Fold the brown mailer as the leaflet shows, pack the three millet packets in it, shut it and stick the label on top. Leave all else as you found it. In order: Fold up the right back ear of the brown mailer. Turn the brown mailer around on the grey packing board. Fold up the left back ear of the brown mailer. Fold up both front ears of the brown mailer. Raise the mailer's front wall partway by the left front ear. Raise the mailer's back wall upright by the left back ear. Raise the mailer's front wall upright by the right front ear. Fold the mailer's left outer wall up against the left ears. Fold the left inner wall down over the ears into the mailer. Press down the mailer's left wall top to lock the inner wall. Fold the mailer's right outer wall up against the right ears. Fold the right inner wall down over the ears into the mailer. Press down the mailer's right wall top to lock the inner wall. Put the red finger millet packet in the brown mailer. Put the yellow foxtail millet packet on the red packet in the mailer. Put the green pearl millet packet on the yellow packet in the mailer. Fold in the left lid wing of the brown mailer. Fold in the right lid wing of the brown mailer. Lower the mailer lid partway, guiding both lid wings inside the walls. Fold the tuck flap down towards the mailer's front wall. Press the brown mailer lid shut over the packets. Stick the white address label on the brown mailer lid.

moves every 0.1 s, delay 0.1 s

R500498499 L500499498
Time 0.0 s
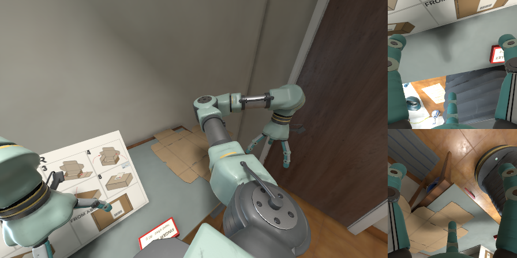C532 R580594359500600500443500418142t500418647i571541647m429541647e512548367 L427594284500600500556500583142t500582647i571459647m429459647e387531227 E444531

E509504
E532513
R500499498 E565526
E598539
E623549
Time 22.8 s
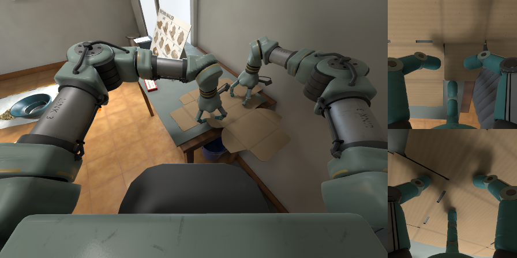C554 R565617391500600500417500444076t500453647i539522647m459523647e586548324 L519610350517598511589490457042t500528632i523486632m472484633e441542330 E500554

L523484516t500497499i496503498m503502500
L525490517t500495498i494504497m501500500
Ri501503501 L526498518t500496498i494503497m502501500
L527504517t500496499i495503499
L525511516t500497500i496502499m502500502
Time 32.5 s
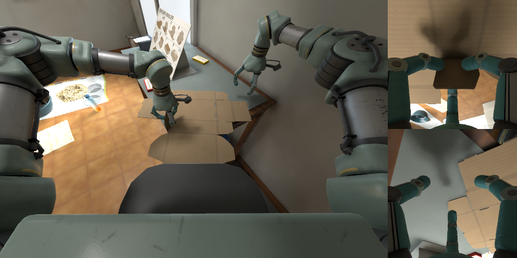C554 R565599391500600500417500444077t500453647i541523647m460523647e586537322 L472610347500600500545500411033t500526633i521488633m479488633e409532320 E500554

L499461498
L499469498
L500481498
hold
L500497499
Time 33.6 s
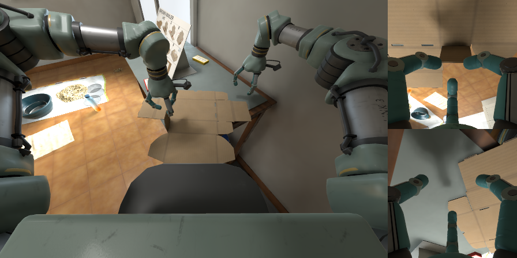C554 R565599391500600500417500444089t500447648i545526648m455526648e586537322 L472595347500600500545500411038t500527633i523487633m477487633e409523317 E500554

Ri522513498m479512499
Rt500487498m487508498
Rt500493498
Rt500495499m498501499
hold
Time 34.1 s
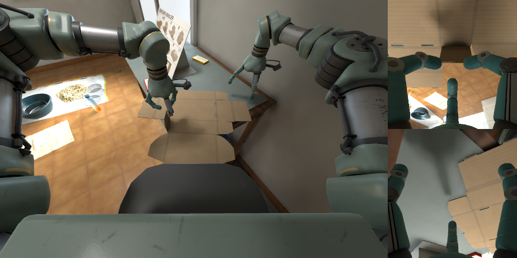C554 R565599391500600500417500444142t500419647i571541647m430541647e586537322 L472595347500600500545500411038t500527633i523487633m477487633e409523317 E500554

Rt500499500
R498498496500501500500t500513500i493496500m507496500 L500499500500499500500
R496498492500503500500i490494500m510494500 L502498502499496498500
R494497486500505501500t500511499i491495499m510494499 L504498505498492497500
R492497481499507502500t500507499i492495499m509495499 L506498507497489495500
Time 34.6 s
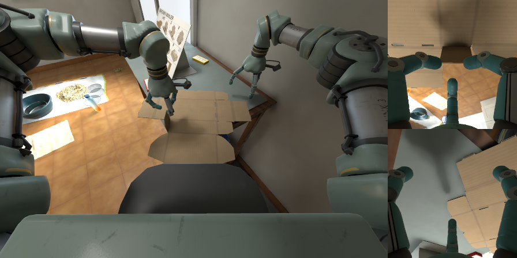C554 R564599389500600500416500445128t500429647i563536647m437536647e586537322 L472595347501600499548499412038t500527633i523487633m477487633e409523317 E500554

R490497478499509503500t500506500i491495500m510495500 L508499508497487495500
R489497476499509503500t500505500i490494500m511494500 L508498509496486494500
R489497476499509503500t500505500i490494500m511494500 L508498509496486494500
R489497476499509503500t500506500i490494500m510494500 L508498509496486494500
R488497477499510503500t500508500i490494500m510494500 L508498509497486494500
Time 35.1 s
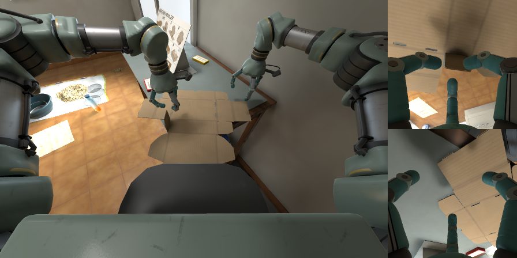C554 R560598380496600499410496456100t500438646i549528647m452528646e594536318 L476595351510599495563490423038t500527633i523487633m477487633e409527319 E500554

R488497477499510503500t500508500i490494499m510494497 L508498510497486494500
R489497477499509504500t500509500i490494495m510494493 L508498509497486494500
R489497476499509504500t500509500i490494491m511494489 L508498509496486494500
R489498476499509503500t500509500i488493487m511494489 L508498509496485494500
R488497476499509503500t500512494i490494491m509495493 L508499509496485494500
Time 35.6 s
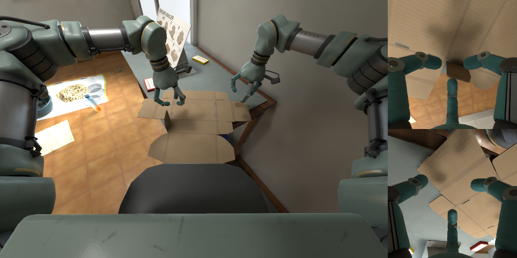C554 R555598371491600499405491470066t500451646i533519640m469518638e601537315 L480594356520598492577480439038t500527633i523487633m477487633e410531320 E500554

R488497477499509503500t500512491i497498495m503498497 L508499509497485494500
R488497477499509503500t500512488i497499498m502498499 L507499509497486494500
R489497477499509503500t500511491i497499499m502499499 L507499508497486493500
R489497477499509503500t500507498i494497497m506497497 L507500508496486493500
R489498477499509503500t500496504i498499500m501499500 L508501509496486494500
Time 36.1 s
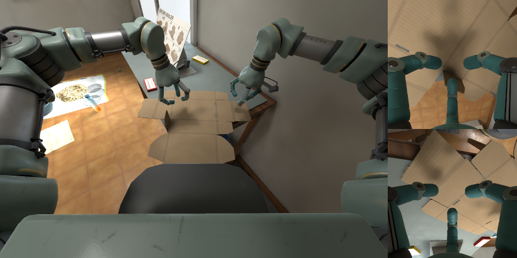C554 R550597362487599500402487483042t500470634i525515633m476514633e606539311 L483594360530595492586469458038t500527633i523487633m477487633e410535321 E500554

R488499477499509503500t500498500 L508502509496486494500
R488501477499509504500t500501497 L508502509497486494500
R489503477499509504500t500504496 L508504508497486494500
R490507478499509503500t500504498 L507506508497486494500
R490511480499508502500m501500500 L508510508496486494500
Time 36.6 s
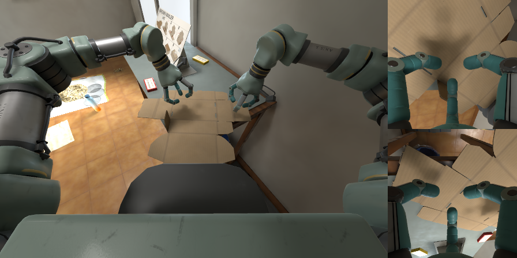C554 R545598352482598501402482497039t500471633i523514633m477513633e611542308 L487596365540592494589460479038t500527633i523487633m477487633e410540322 E500554

R492515484499506502500m500501500 L506515507497487495500
R494518489499504502500e501511500 L505519506498490496500
R496522492 L503521504499493497500
R498523495 L502522501
R499524497500501500500 L501523500
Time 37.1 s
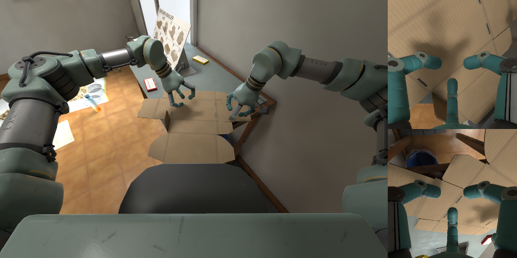C554 R542606347479598501402479504038t500472633i523514633m477514633e613546307 L490604368546589497588454495038t500527633i523487633m477487633e410547322 E500554

R499523498 L500523499
R500521499 L500521499
R499516499 L499517499
R500511499 L499510499
hold
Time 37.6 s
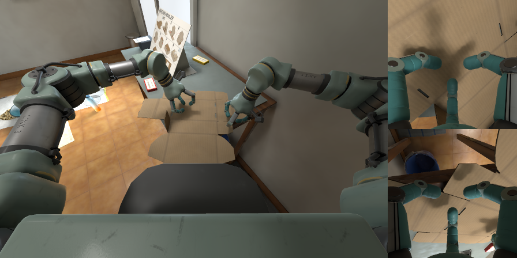C554 R542615347479598501402479505038t500472633i523514633m477514633e613552307 L490613368547588498588453495038t500527633i523487633m477487633e410553322 E500554

L500501498
L500499498
hold
hold
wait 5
L500506499
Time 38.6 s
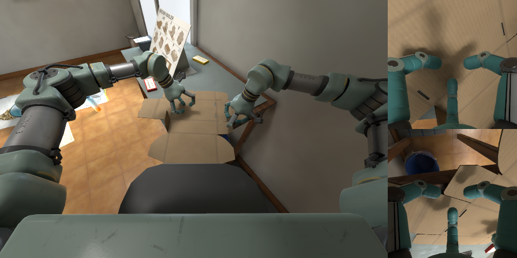C554 R542616347479598501402479505038t500472633i523514633m477514633e613553307 L490614368547588498588453495038t500527633i523487633m477487633e410554323 E500554

R500499499 L501513499
L501516498
R500500499 L500512499
R499507499 L499508499
R497513499 L499506499
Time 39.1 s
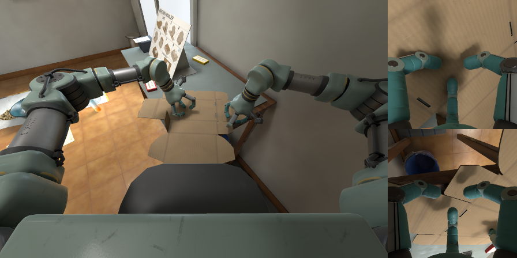C554 R542616347479598501402479505038t500472633i523514633m477514633e613553307 L491619368547588498588453495037t500527633i523487633m477487632e411557323 E500554

R493513500 Li501499500
R488507500 Li501498500m500498501
R484502500 Li501497501
R484499500
R488495500 Li501496502m500497502
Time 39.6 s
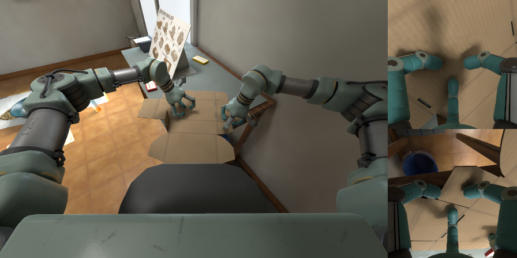C554 R539621347480598501402480505039t500471633i523514633m477514633e610556310 L490619368546589498588453495037t500527633i523488631m477488631e411557323 E500554

R491492500t500503499 Lm500496503
R493489500t500506499
R494487500t500508498 Li502497502m499497503
R493484500t500510497 Lm499497503
R491481500t500511496 Li502497502
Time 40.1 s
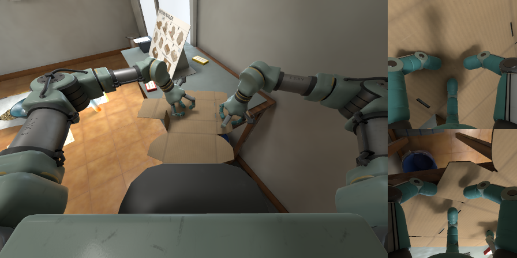C554 R536617347480598501402480506042t500467635i523514633m477514633e608555311 L490619369546589498589454495037t500527633i523487632m477487632e410557323 E500554

R488478500t500512496 Lm498496503
R485477500t500512496 Li501497503
R480478500t500512496
R475480500t500505498m500499500
R471485501t500502500i496497498m504497498 Li502497502m497497503
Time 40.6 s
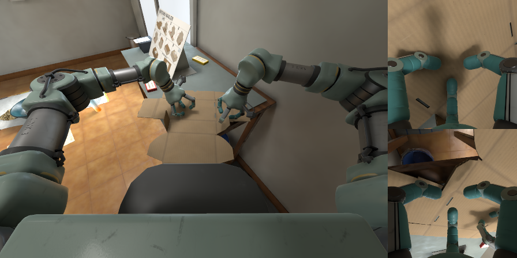C554 R532608348480598501402480506036t500476630i523514633m477514633e606550313 L490619369546589498589454495038t500527633i523486632m477486632e410557323 E500554

R468490501i495497497m505497497
R468496501i495497498m505497498
R468501500t500502500i496497499m505497499
R470509500t500503499i496497499m504498499 Lm497496504
R473514500t500504499i495497499m505497499 Li503496503
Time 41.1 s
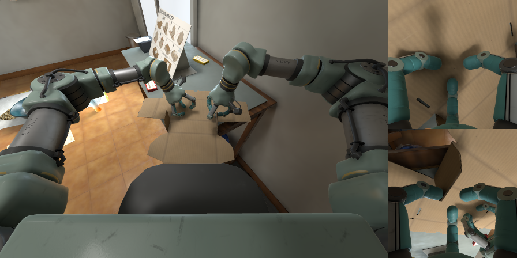C554 R519606348480598501402480505026t500476631i517510630m483510630e597548319 L491619369546589498588454495037t500527633i523487632m477487632e411557323 E500554

R477519501m503498499
R481521500i499500500m501499500 Lm496495504
R487521500t500502501i499500501m501500501
R492519500t500502501m501499501
R496515500t500502501i498499500m503499500
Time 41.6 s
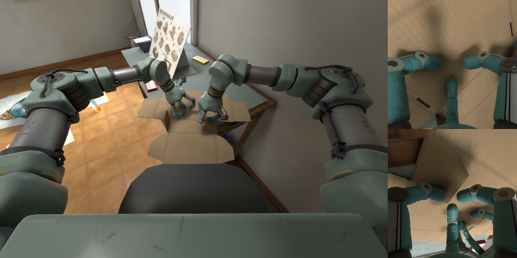C554 R511614349480598501402480505018t500481630i514508630m486508630e589553323 L491619369546589498588454495037t500527633i523487633m477487633e411557323 E500554

R498510500t500499502i504502502m497502502
R499506499t500498503e497503501 Li503496502m495495503
Rt500497503i504502502e500501500
Rm498501501
R501496499t500496502i502501501m498501501 Li504496502
